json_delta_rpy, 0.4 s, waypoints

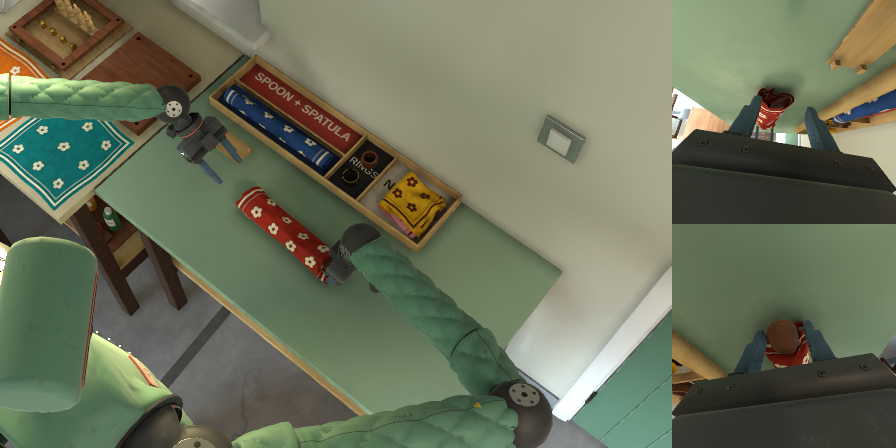R 657 -50 36, -2 26 -97, -100 -3 1, 52. L 681 317 71, 8 -65 -76, 99 0 11, 60. Base. Camera 16 -562 1809, 36 30 -88, 64 -77 0

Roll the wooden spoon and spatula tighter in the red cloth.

{"right": {"position": {"x": -0.1, "y": -0.7, "z": -0.2}, "rotation": {"roll": 0.3, "pitch": -0.3, "yaw": 0.0}, "grip": 0.40}, "left": {"position": {"x": -0.1, "y": -0.2, "z": 0.2}}}
